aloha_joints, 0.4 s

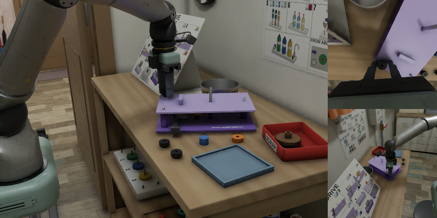R joints 56 37 81 109 -40 69 -147, 488 26 881, 0 -1 -100, 10 -100 1, 36. Torso joints 354. Base. Camera 128 -935 1214, 32 88 -35, 93 -36 -5
[0.971, 0.643, 1.405, 1.903, -0.690, 1.211, -2.562, 0.33, 0.354, 0.000, 0.000, 0.000]

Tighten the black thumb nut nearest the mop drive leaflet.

[0.971, 0.643, 1.404, 1.903, -0.689, 1.211, -2.561, 0.00, 0.354, 0.000, 0.000, 0.000]
